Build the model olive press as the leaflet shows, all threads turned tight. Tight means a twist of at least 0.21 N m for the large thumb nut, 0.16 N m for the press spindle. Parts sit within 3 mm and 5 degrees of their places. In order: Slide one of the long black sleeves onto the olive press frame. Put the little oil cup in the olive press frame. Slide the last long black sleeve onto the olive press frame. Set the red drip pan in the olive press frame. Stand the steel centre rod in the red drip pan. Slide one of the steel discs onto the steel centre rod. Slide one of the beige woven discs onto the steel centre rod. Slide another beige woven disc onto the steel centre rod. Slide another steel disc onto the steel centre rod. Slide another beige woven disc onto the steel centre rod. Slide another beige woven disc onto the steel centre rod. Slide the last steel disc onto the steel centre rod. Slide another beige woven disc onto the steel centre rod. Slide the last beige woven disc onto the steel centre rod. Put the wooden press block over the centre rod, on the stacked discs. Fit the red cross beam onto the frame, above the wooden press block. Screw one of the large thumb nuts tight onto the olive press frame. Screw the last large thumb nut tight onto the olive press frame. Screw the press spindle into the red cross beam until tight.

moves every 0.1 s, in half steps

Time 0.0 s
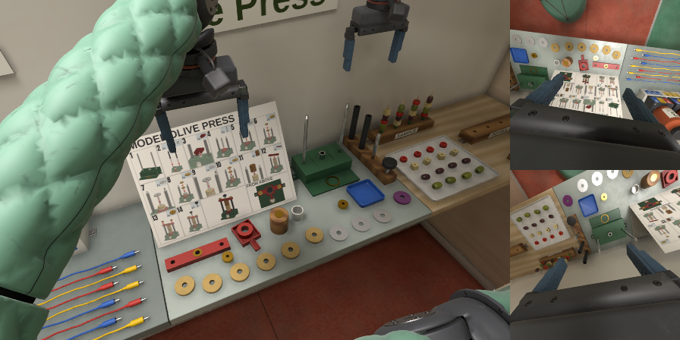C543 R564587432500600500404500472110e689551427 L478580352500600500404500471110e454558233

R503498498 L503496498
B497503501
B491509504
L501498494 B481518507
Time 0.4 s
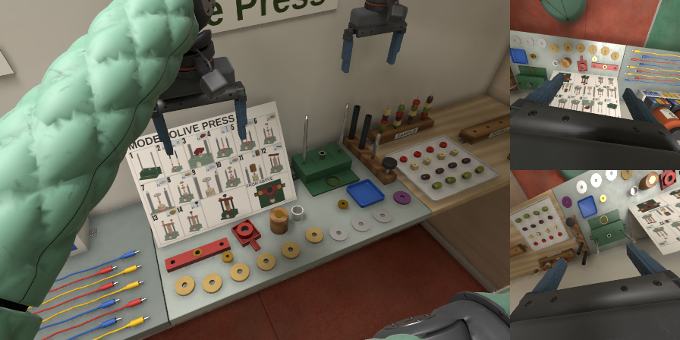C543 R562587429500600499404500471110e687551426 L476579349500600499404500471110e453558230

B472527511
B464535513
B458541516
B454544518
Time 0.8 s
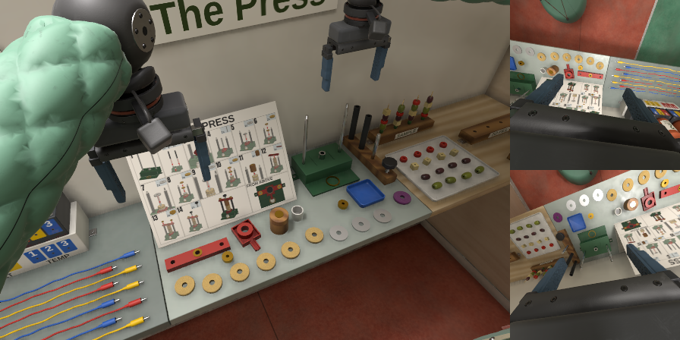C543 R546586406500600500406500467110e673551411 L463579322500600500406500467110e446559206

B451546519
B452545518
B456542517
B461538516
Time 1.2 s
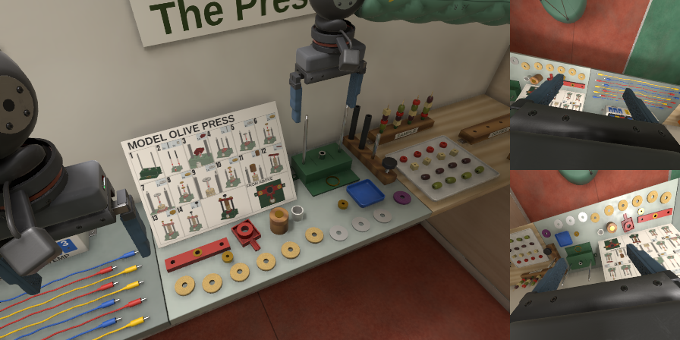C543 R528587379500600500407500462110e655552390 L450579291500600500407500462110e439557174

B468531513
B477523510
B486514506
hold
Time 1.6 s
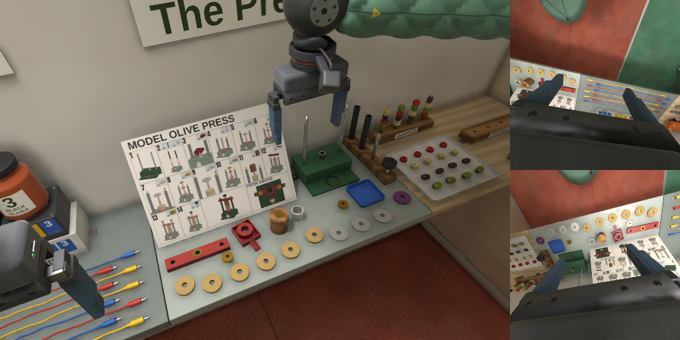C543 R520587366500600500408500460110e646552378 L444580277501600500408500460110e436556157

hold
hold
hold
hold
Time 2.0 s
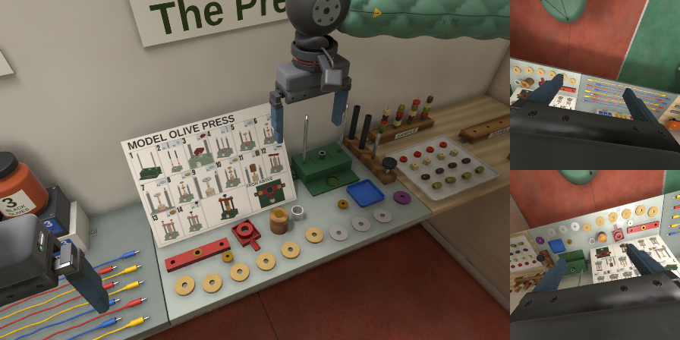C543 R521587367500600500408500460110e645552378 L445579278500600499408500460110e436557156

hold
hold
hold
hold
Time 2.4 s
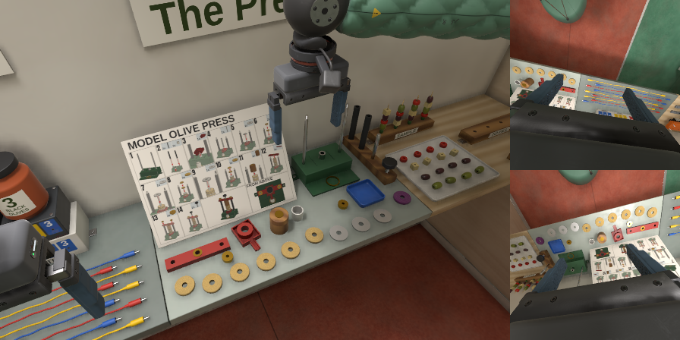C543 R520587366500600500408500460110e645552378 L444580277500600500408500460110e436558156

hold
hold
hold
L501498494
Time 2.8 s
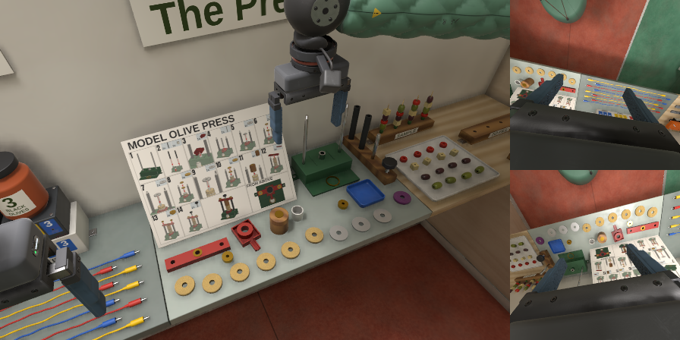C543 R520587366500600500408500460110e645551378 L444580277500600500408500460110e435558156

L499498496
L499498496503502500500
L498498494
L495498494504504502500
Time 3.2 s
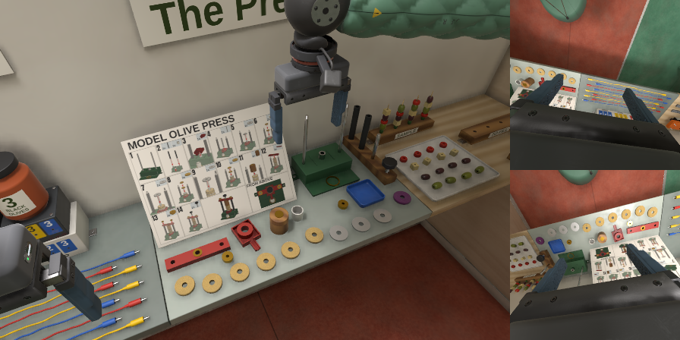C543 R520587367500600500408500460110e645552378 L443580276500600501408501461110e435560155

L491498492504504502500e496508498
L490500490504504502500
L489500488505504504500
L489502488505506504500e488524494
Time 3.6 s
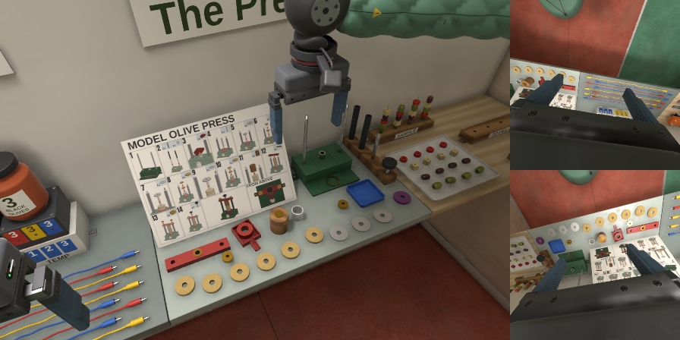C543 R520587366500600500408500460110e645551378 L440580275498600505407500464110e434564153

L487502490507506502500e489524496
L487502490507508502500e488528494
L484502489508508504500e485532494
L483504488508508504500e485534494
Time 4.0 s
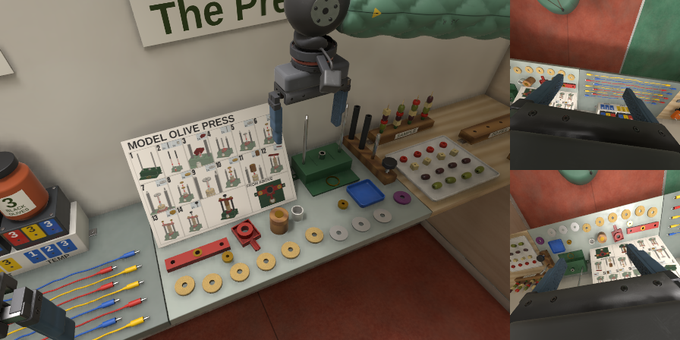C543 R520587367500600500408500460110e645552378 L437582273497599510405500469110e432570150

L482504489508508504500e484536495
L483506490508510504500e482542496
L481504492509512506500e482542499
L482506493509512506500
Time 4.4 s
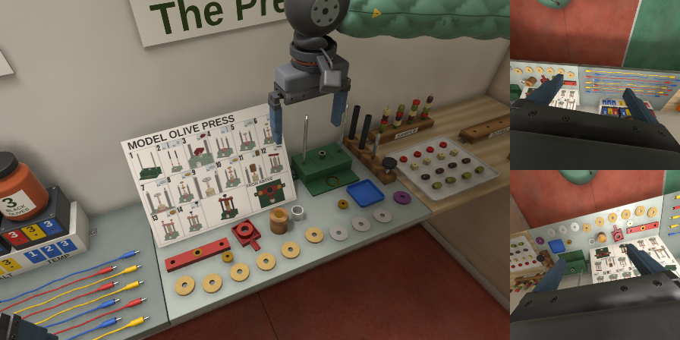C543 R520587367500600500408500460110e645552378 L432583271495599516403499477110e429579147

L481506494509512508500
L482508496509512508500
L483506498509514508500
L486506501510514507500
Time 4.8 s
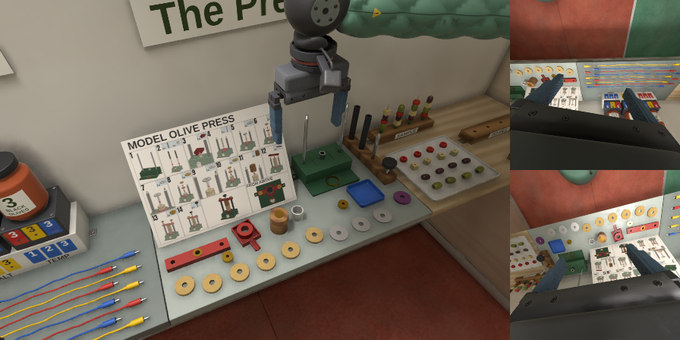C543 R520587367500600500408500460110e645552378 L428585271492597523401495485110e425589146

L485506504510516510500
L486506508510516510500e475552517
L488504511510516510500e473554521
L490504513511516512500e472556526
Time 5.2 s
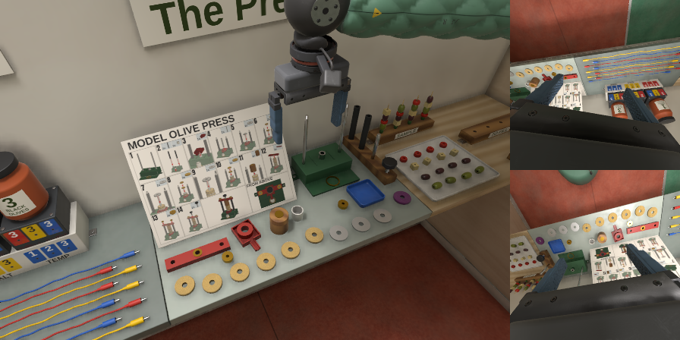C543 R520587367500600500408500460110e645552378 L424587273489594532401489497110e421600148

L490502517510518513500e472552529
L492498519510518513500e471552535
L495498524509518516500e470550540
L499494526509520516500e470550543
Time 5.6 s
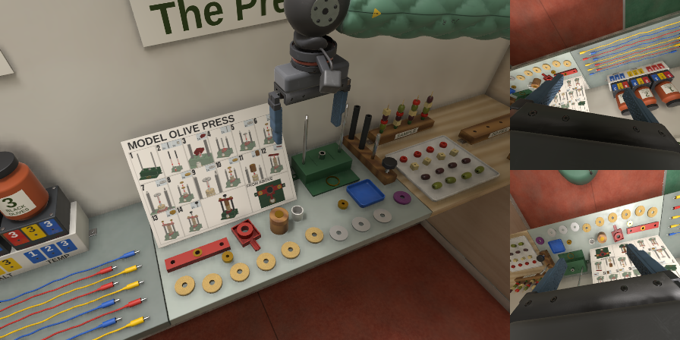C543 R520587367500600500408500460110e645552378 L422588277484590540403479509110e416610154

L502492529509520516500e473542543
L503488530510520517500e475536547
L505484534510520520500e473534553
L509482536509520518500e474532555
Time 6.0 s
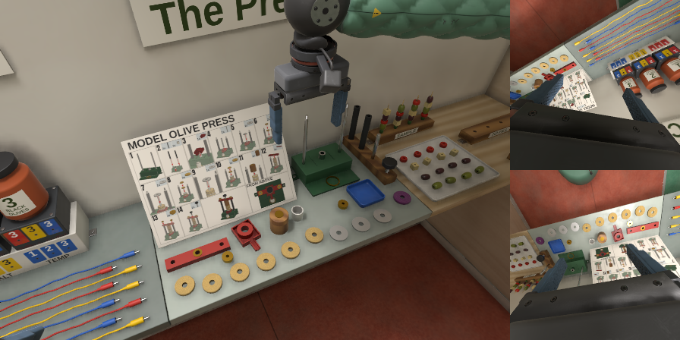C543 R520587367500600500408500460110e645552378 L422586284480585549408466521110e410618162

L513478538509520521500e475526557
L516474538509518521500e479522559
L520470540509518521500e480516560
L523468540508520524500e483508558
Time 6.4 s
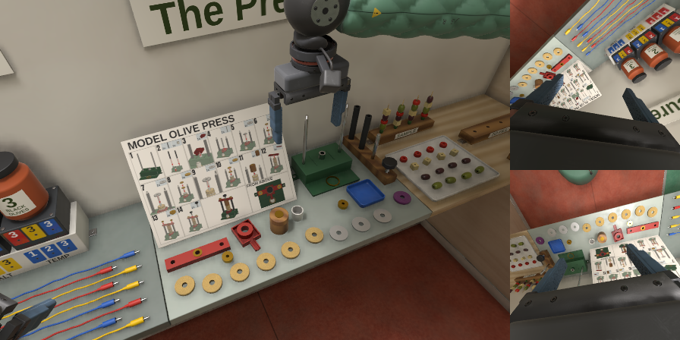C543 R520587367500600500408500460110e645551378 L425581293475578557418452530110e405622175

L525464539509520526500e485504559
L527460539509518526500e486500561
L530458540508518524500e486496561
L533454537508518527500e489490561
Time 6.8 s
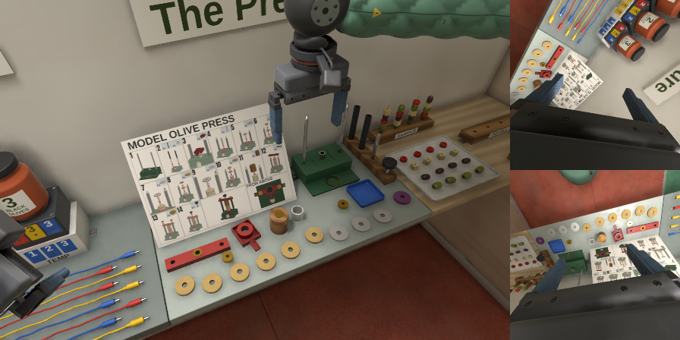C543 R520587367500600500408500460110e645551378 L430573301469570565433436538110e402622187

L538454537508516527500e489488556
L542464546503518523500e492480562
L550494573491528514500e491482577
L558534599478536507500e492484589
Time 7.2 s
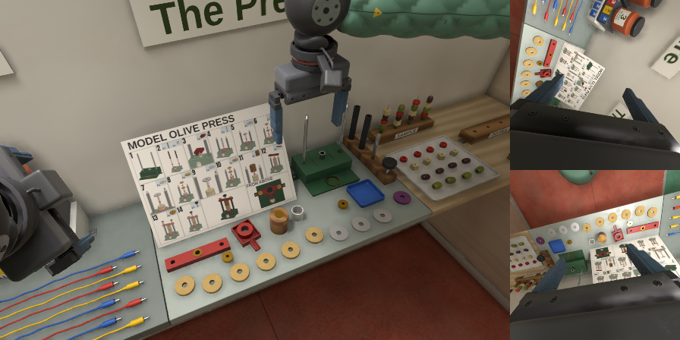C543 R521587366500600500408500460110e645551378 L439570314471567568450429550110e400618202

L561560610470538500500e496482591
L565566606466536498500e499476591
L568566596467536500500e502476589
L568562584470534500500e506476584
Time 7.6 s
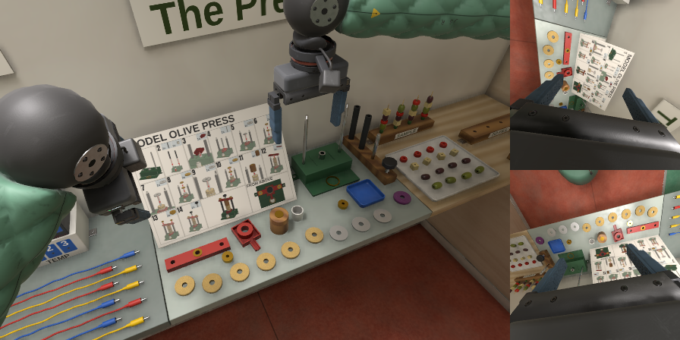C543 R520587367500600500408500460110e645551378 L451584336488582555466444576110e399612220

L568560576472532499500e509474581
L566558570473530501500e511468574
L564558564474528502500e514470575
L559554555474524502500e516470571
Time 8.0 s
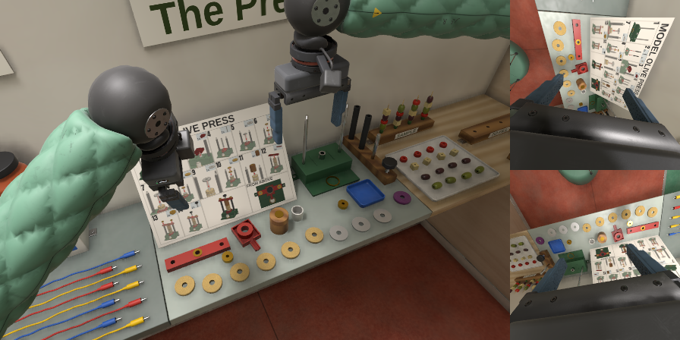C543 R520587367500600500408500460110e645551377 L464597350498592539484461591110e402605236

L556552548476524501500e518470567
L551548544478522501500e519470561
L545544536480518503500e519468556
L541542531480516503500e521470554
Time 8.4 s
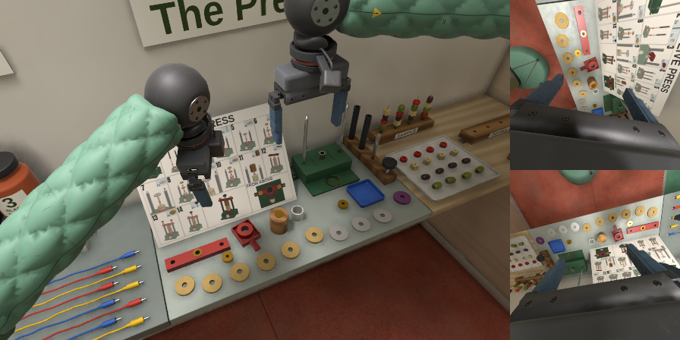C543 R520587367500600500408500460110e645551377 L473608360501597523499477597110e405598248

L539538528482516503500e520472550
L534538525484514502500e521476547
L530534520484512502500e520476543
L525530516487510502500e520478540
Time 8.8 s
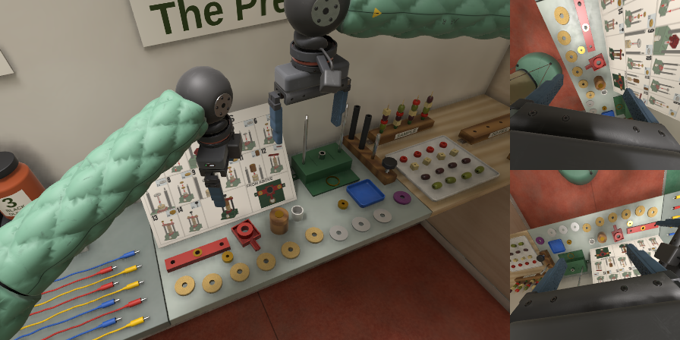C543 R520587367500600500408500460110e645551377 L480616365502599511508489599110e409591256

L524524515488510501500e519482538
L520522513490508503500e515488534
L516520511491506502500e516488531
L513514508491504502500e514486525
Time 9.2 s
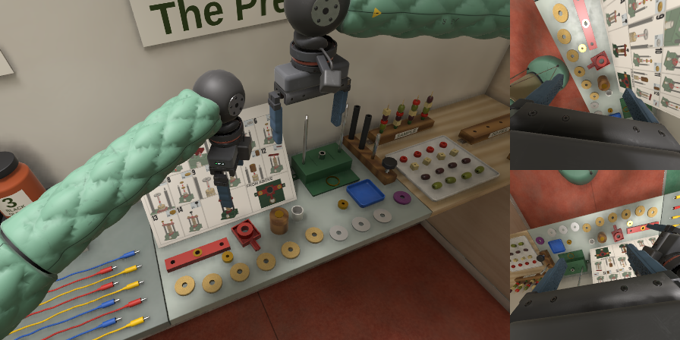C543 R520587367500600500408500460110e645551377 L483621368501600504514496599110e413587262

L509510506494504502500e513490523
L510508503496504501500e510494520
L507506502496502501500
L506502501
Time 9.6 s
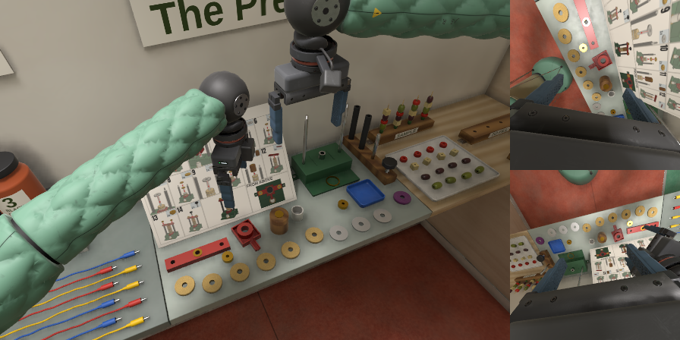C543 R520587367500600500408500460110e645551377 L484624369500600500516500599110e415584264

hold
hold
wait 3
L506494498
L506494498500502500500
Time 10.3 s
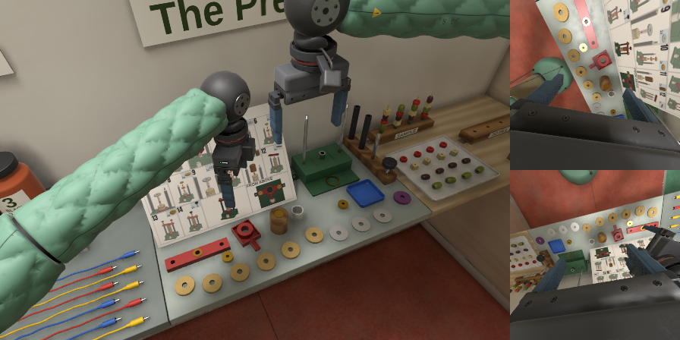C543 R520587367500600500408500460110e645551377 L484623369500600500516500599110e415584265

hold
L503496498
hold
R504498499500500500460
R513502510500502500460
R522506526500504500460
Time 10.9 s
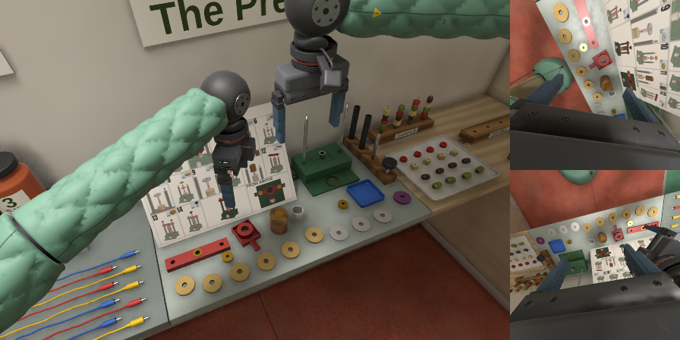C543 R521587367500600500408500461089e646551378 L484623368500600500517500599110e415584265

R541516554500508500460
R559524581500510500470e546536521
R571530600500512500500e557542522
R575532606501514502500e559542521
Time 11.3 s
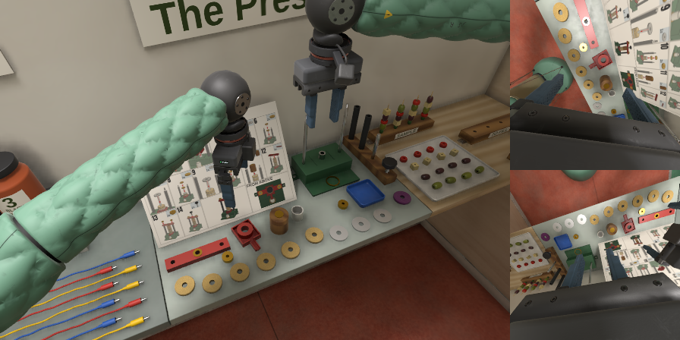C543 R531592383501600500406500467040e656557381 L484623369500600500517500599110e415584265

R574534604501514502500e554544519
R577534608500516500500e552544516
R575534606500516500500e545546516
R574532607500514500500e541544514
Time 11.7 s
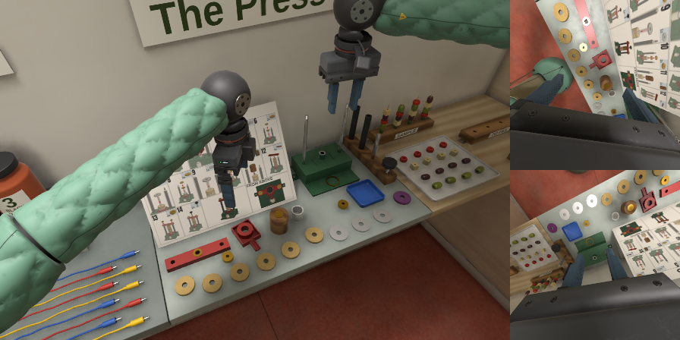C543 R546600405500600499403500477040e669565383 L484623368500600500517500599110e415584264

R577534608502514499500e537542512
R575534606502514499500e531540511
R577534608503514500500e527540512
R574532607501514502500e521538511
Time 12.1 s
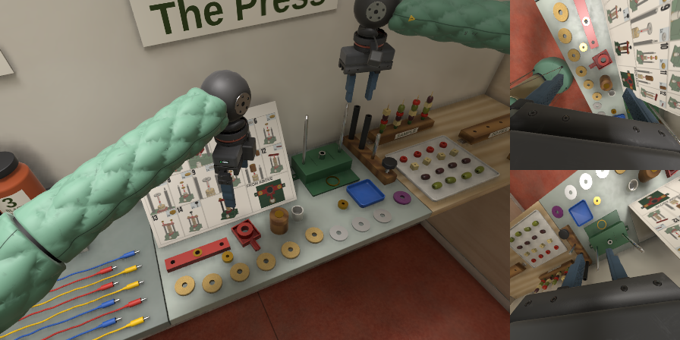C543 R561607428500600500401500487040e679572385 L484623369500600500517500599110e415584264

R574536607500514500500e514538512
R571540604502514499500e508538514
R566558593502514499500e505542516
R554574577502512499500e503546518
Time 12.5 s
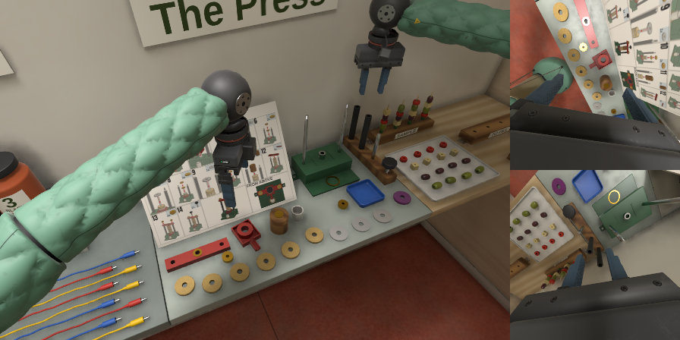C543 R576617450500600500400500497040e684579386 L485623369500600500517500599110e415584264

R536584551e500546517
R521580527503504500500e498542517
R506558505e492532513
R502536499
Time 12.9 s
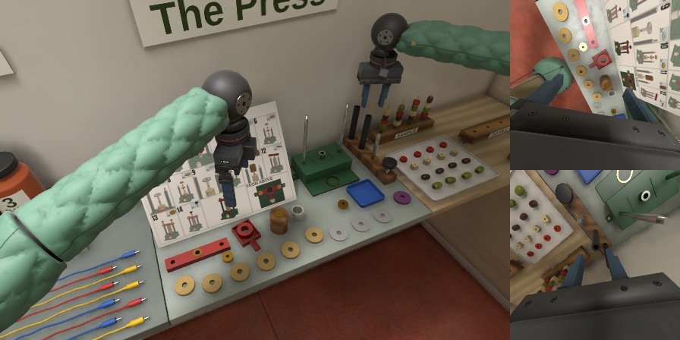C543 R581633458500600500400500501040e687586388 L485623369500600500517500599110e415584264

R500514497500500500500
hold
hold
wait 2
R499496496 L500498497
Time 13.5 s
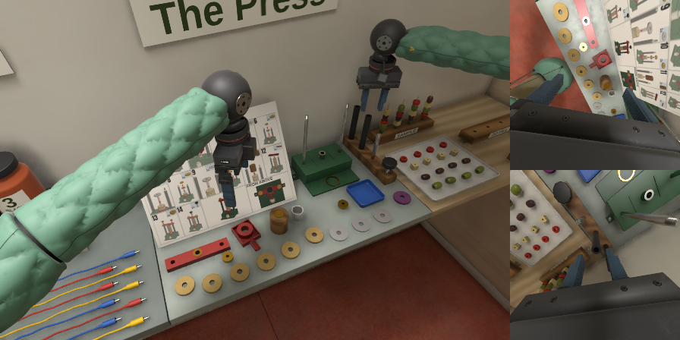C543 R581636458500600500400500501040e687588388 L485623369500600500517500599110e415584264

R498494494
hold
hold
hold
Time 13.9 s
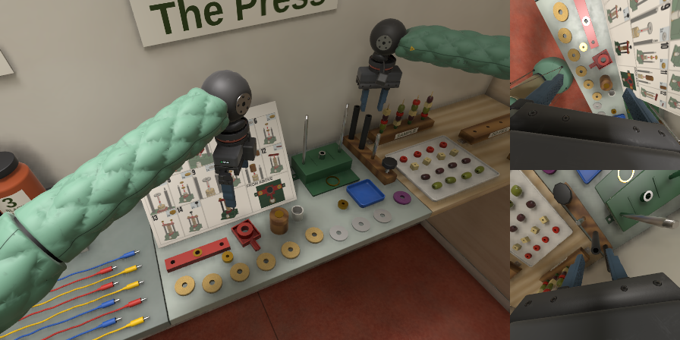C543 R581635458500600500400500501040e687587388 L485623369500600500517500599110e415584264

R499512496
R496532495
R498556497
R499568496
